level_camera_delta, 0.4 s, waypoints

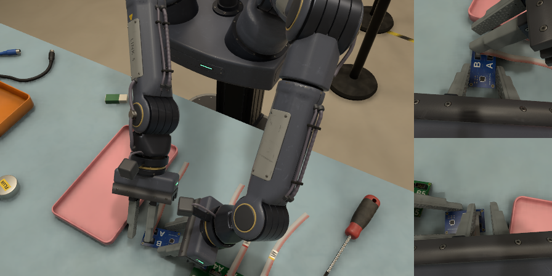R -126 683 304, -14 74 -66, -98 1 22, 22. L -75 703 300, -70 70 15, 22 0 98, 39. Camera 719, 0 79 61, 100 0 0

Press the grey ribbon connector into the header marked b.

R499494499501500500499 L500501501500499499461
